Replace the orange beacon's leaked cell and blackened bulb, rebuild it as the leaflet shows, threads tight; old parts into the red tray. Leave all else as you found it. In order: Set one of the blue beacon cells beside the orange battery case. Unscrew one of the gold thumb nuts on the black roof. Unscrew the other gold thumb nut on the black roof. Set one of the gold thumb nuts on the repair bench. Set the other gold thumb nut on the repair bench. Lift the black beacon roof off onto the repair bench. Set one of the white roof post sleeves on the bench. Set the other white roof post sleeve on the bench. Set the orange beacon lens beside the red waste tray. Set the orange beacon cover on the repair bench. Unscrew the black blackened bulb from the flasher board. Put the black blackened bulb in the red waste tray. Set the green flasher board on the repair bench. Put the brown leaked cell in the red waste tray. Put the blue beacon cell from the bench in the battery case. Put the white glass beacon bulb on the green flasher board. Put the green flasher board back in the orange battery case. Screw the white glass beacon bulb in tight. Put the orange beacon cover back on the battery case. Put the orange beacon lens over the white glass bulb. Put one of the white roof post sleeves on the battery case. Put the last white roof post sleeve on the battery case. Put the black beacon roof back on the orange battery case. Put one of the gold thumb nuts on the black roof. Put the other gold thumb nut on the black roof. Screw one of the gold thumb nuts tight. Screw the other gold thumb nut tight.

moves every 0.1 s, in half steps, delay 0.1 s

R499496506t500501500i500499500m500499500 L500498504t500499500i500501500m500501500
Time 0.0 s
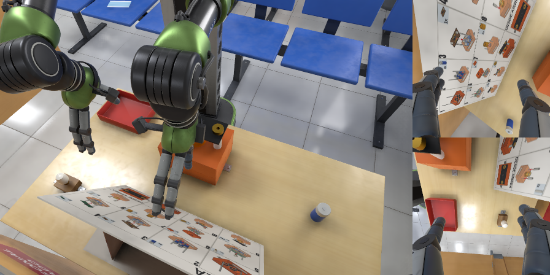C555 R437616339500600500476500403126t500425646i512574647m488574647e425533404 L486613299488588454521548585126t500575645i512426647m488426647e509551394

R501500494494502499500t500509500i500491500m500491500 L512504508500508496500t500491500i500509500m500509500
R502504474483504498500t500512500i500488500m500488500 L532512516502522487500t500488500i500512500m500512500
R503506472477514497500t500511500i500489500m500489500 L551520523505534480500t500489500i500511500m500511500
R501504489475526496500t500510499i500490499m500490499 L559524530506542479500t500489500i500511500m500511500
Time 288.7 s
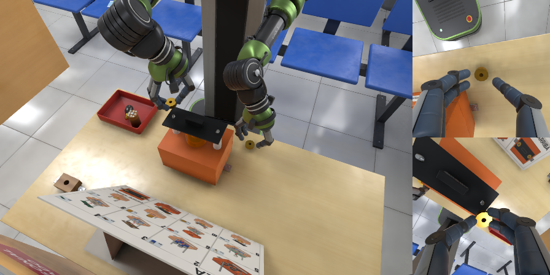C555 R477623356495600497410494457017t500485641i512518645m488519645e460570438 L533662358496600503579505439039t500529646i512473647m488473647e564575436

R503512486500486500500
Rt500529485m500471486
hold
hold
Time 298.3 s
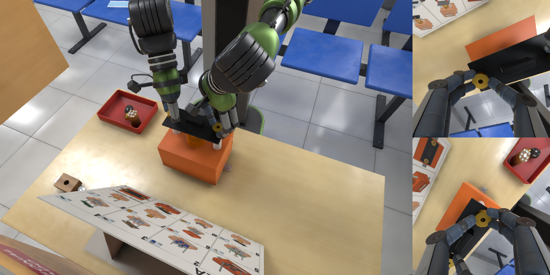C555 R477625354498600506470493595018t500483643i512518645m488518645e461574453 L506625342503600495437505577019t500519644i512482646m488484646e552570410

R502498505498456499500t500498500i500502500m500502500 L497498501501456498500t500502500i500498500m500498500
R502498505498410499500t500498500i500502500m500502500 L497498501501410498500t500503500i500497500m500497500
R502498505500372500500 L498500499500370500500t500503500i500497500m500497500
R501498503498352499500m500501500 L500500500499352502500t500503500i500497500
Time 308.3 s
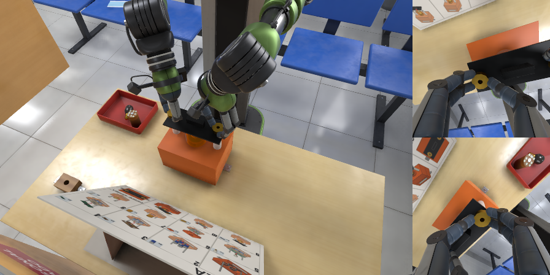C555 R477625354499600504468496595019t500481645i512517646m488519647e461574454 L506625343503600496435505576018t500518644i512482646m488484645e552570410

R503498504497508501500m500488496
Rt500514495 Lt500477489
hold
hold
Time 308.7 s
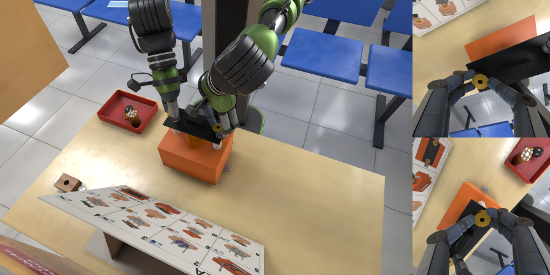C555 R477625354499600504470496595019t500481645i512517646m488519647e461574455 L506625343503600497437505577018t500518644i512482646m488484645e552569410

R501498503
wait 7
Rt500510497i500494498m500491497 Lt500483494i500515495m500512496
R503498504500492500500t500503499i500498499m500497499 L499496502500492500500t500495499i500504499m500504499
R503498504500452500500t500499500i500501500m500501500 L499496502500454500500t500501500i500499500m500499500
R503498504502408501500t500498500i500502500m500502500 L500498500500410500500t500502500i500498500m500498500
R503498504500372500500t500497500i500503500m500504500 L500498500499372502500t500503500i500497500m500497500
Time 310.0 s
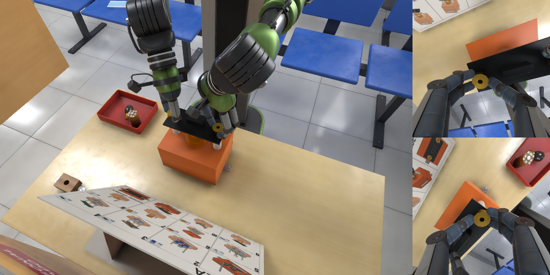C555 R477625354498600504452495588023t500479645i512519646m488520647e461574454 L506625342504600497423505563023t500521645i512480646m488481646e553570412

R503498504500354500500t500496500i500505500m500505500 L500498500499354502500i500497500
R504498502499346497500t500496500i500505500 L499498502499346502500t500501499
R502498501499344497500 L499498502499346502500
R500498500500346496500i500503500 L499500502497346501500
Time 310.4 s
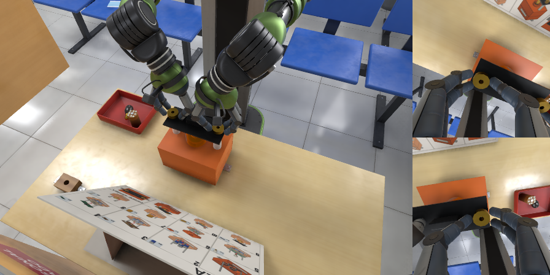C555 R477625355495600500401495513033t500474645i512524646m488525647e460572445 L506625342505600502403506475028t500523644i512477647m488480646e557573422

R501498503501352498500 L500498500497352501500
R501496503501388498500 L498498499496388503500
R503496504503432499500 L497498501496434503500
R501496503 L497498501i500499500m500498500
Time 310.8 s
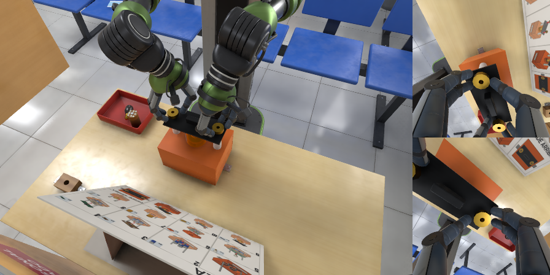C555 R477625355496600497410496458034t500474645i512525646m488525647e460569435 L506625342503600504432505427028t500523644i512477647m488480646e559574428

Lt500501501m500497500
Lt500502501i500498500m500496500
hold
Rt500505500i500496500m500495500 Lt500497501i500505500m500504501
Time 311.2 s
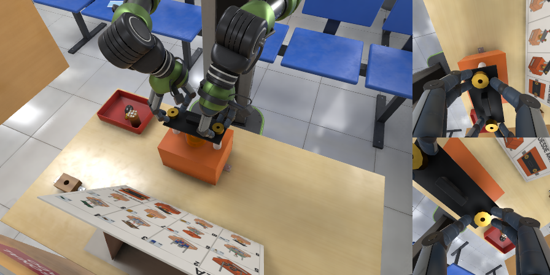C555 R477625355496600498411496454034t500474645i512525646m488525647e460569434 L506625342502600503435504424032t500525645i512475647m488476646e559574428

R499500502500502500500 Lt500497501i500505500m500504501
Rt500505500i500496500m500495500 L501498503498502499500t500497501i500505500
Rt500505500i500496500m500495500 Lt500496500i500504500m500504500
R499498502500520500500i500496500m500499500 L501498503500520500500t500494498i500505498m500505498
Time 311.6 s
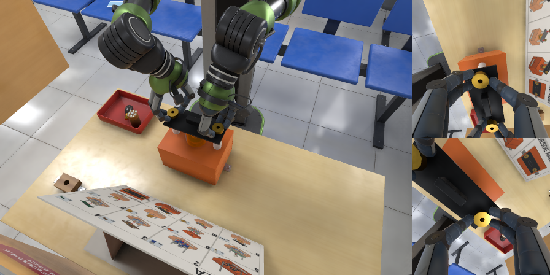C555 R477625355496600498411496454024t500479646i512521646m488520647e460569434 L506625342503600503435504424024t500521646i512480647m488480647e559574428

R500498500500562500500t500508497i500495498m500493497 L501500503500562500500t500486494i500511496m500511496
R500500500500606500500t500517492i500488496m500485494 L501500503501606498500t500483493i500514495m500512495
R500500500500638500500t500522489i500485494m500481492 L500498504500638500500t500483493m500511496
R500498500498650499500t500518492i500489496m500485495 L500496504499652502500t500481491i500515494m500513495
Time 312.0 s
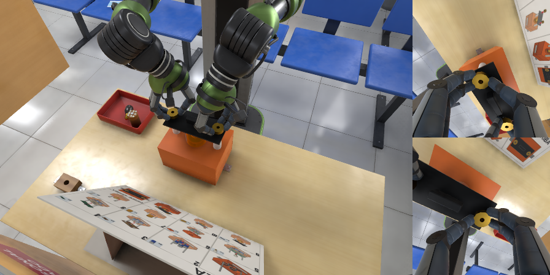C555 R477625355495600501401495509018t500482644i512517645m488518646e460571441 L506625342506600501405506471019t500519644i512482646m488484645e558574425

R499496502498656499500t500520491i500487495m500483494 L500498504501656503500t500478490i500517493m500514494
R499496502497656501500t500523489i500485494m500481493 L501498503501656503500t500478489i500518493m500515494
R499496502497654501500 L501496503502654501500t500477489i500519492
R499496502496638500500t500522490m500482493 L501496503504640502500m500516493
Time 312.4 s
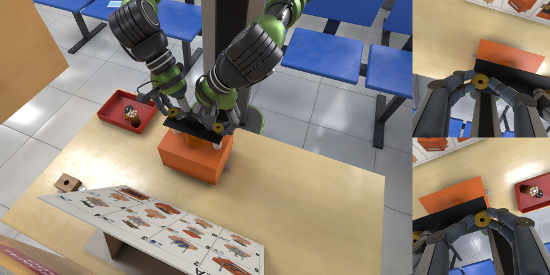C555 R477625354497600505434494575018t500482644i512517645m488517646e460574451 L506626342504600497410505544018t500519644i512482646m488484645e555572415

R499496502494594499500i500486495m500483493 L501496503504596502500t500476489i500520492m500517493
L499496502504552502500
R501496503
hold
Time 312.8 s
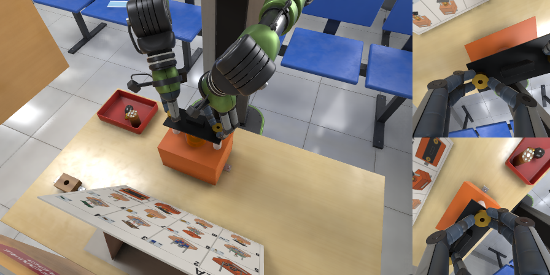C555 R477625354499600503469497595018t500482644i512517645m488517646e461574455 L506626342502600497436504577018t500518644i512482646m488484645e552569410

R502496501500502500500t500517493i500489496m500486495
Rt500519491i500488495m500485494
Rt500520491i500487495m500484494
Rt500518492i500488495m500485494 Lt500479490i500518493m500515494
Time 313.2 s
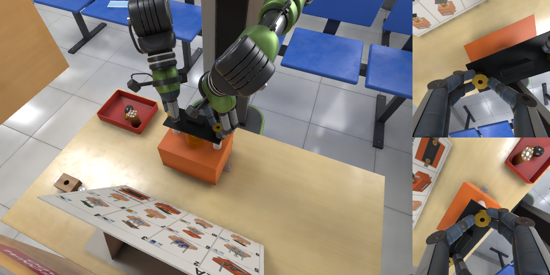C555 R477625354499600504470496595018t500482644i512517645m488518646e461574455 L506626343503600497437504577018t500518644i512482646m488484645e552569409

R501496503t500508497i500494498m500493498 Lt500490496i500508497m500507497
R501496503500498500500t500499500i500501500m500501500 L499496502500498500500t500501500i500499500m500499500
R501496503500466500500t500498500i500502500m500502500 L499496502498466499500t500502500i500498500m500499500
R503498504500422500500t500497500i500503500m500503500 L497496501498422499500t500503500i500498500m500498500
R502498505500382500500t500497500i500503500m500503500 L499498502498382499500t500503500i500497500m500497500
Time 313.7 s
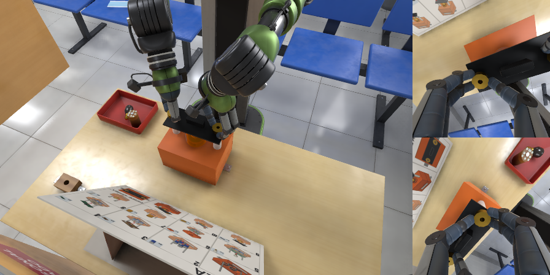C555 R477625354499600504462496592023t500479644i512519646m488520646e461574454 L506625342503600497430504572023t500521644i512479646m488482646e553570411

R500500504498358499500m500503500 L500498500499358502500i500498500
R501498503498348499500t500498500m500502500 L499498502499348502500
R502498501499344497500t500499500 L500498500499344502500t500499500i500499500m500499500
R502498501499346497500i500501500m500502500 L499498502497346501500t500501500i500499500m500497500
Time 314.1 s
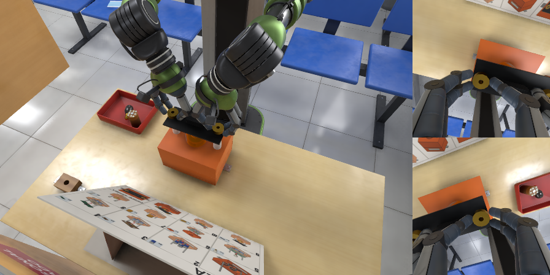C555 R477625355495600501405495530029t500476645i512522646m488523646e460573446 L506625342505600501400506492028t500523644i512477646m488479646e557573421

R502498501501348498500t500499501i500502501 L500498500496348503500t500502501i500498501
R501496503501374498500t500498501i500503501 L498498499496376503500i500499500
R501496503503418499500m500501500 L498496499494420504500i500499500m500498501
Li500499500
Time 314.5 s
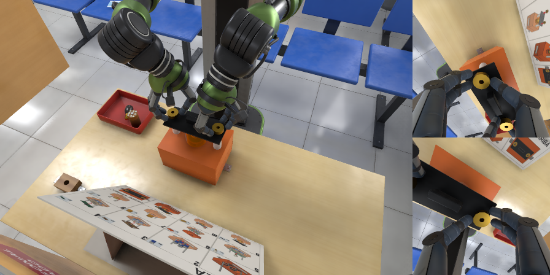C555 R477625355496600498407496463032t500475645i512524646m488524646e460569435 L506625342503600504428505431031t500525645i512476646m488477646e559574428

R501498503503488499500 Lt500501500
hold
hold
R499500502t500504500i500496500m500496500 Lt500497500i500504500m500504500
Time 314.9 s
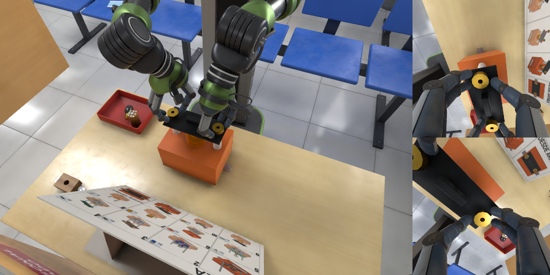C555 R477625355497600498411497454033t500474645i512524647m488525646e460569434 L506625342502600502435503424033t500526645i512475646m488475647e559575429

Rt500505500i500495500m500495500 L501500503503502499500t500496500m500505500
Rt500505500 Li500505500m500505500
R499498502500510500500t500505500i500495500m500495500 L499500502500510500500t500496500i500505500m500505500
R499498502499550502500t500504499i500497499m500497499 L501500503500548500500t500496500
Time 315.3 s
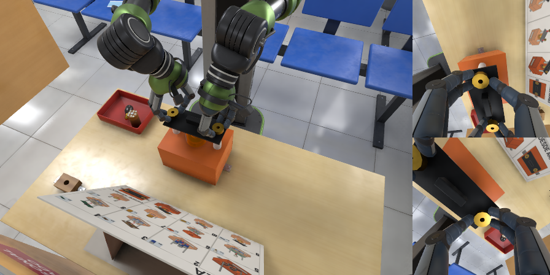C555 R477625355497600499411497455024t500479646i512520647m488521647e460569434 L506625342503600503434504425025t500522645i512480647m488480647e559574428

R499500502499594502500t500514494i500490496m500489496 L500500504500594500500t500494498i500505498m500505498
R499500502500630500500t500524488i500483493m500481492 L500498504500630500500t500482492i500515494m500514494
R500498500498648499500 L498498504500648500500t500471485i500523490m500522490
R499498502498654499500t500523489i500483493m500482493 L498496504501654503500t500473486i500519492m500518492
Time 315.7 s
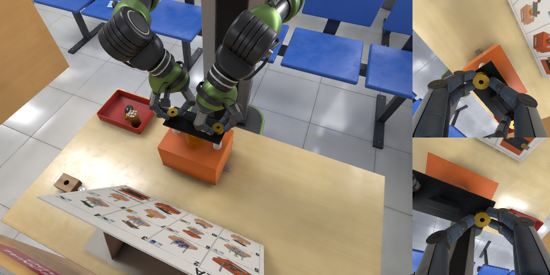C555 R477625354496600501401495513018t500482644i512517645m488518645e460572443 L506626342505600501403505475018t500519644i512483645m488485645e558574424

R499498502498656499500t500523489m500482493 L498496504501656503500t500474487m500518493
R499498502496654498500i500483493 L500496504503654504500
R499496502496648498500 L500494504504648502500i500519492m500519492
R499496502496608500500 L500494504504610502500
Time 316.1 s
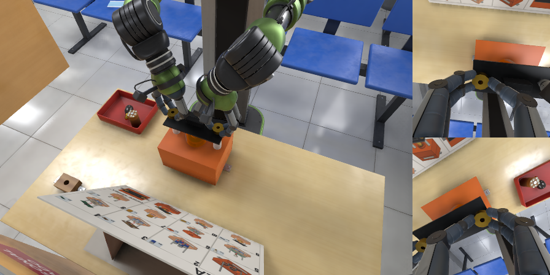C555 R477625354499600505454495588018t500482644i512517645m488518645e460574453 L506626342503600497424504564018t500519644i512483645m488484645e554571413

R501496503496562500500
R501496503 L498494504502526501500
hold
hold
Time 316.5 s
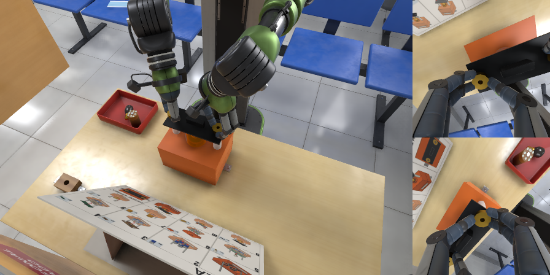C555 R477625354499600503470497595018t500482644i512517645m488518645e461574455 L506626342502600497437503577018t500518644i512483645m488484645e552569409

hold
L501498503
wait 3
Rt500515494i500489496m500488496 L498496504t500483493i500513495m500513495
R501496503500492500500t500504499i500497499m500497499 L498494504500492500500t500496499i500503499m500503499
R502496505500454500500t500499500i500501500m500501500 L497494501500454500500t500501500i500499500m500499500
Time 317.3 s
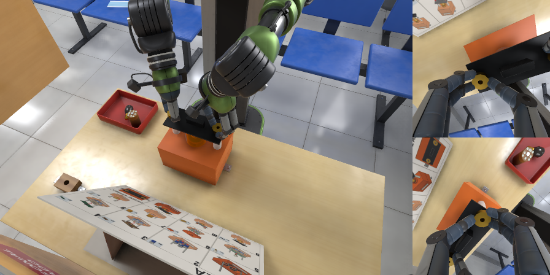C555 R477625354499600503469497595019t500482644i512517645m488518646e461574455 L506626342502600497436504577019t500519644i512482645m488483646e552569409

R502498505500410500500t500498500i500502500m500502500 L497496501500408500500t500502500i500498500m500498500
R502498505500374500500t500497500i500503500m500503500 L499496502500372500500t500503500i500497500m500498500
R501498503498354499500i500503500m500503500 L499498502500354500500m500498500
R501498503499346497500t500499499 L499498502499348502500t500502500
